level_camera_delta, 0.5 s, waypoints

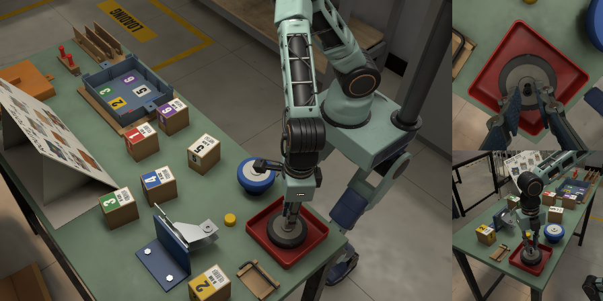R 157 945 630, 0 100 0, -5 0 100, 23. Base. Camera 1025, 1 75 66, 100 -1 0

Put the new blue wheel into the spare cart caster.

R496467509500501500574 B500500500
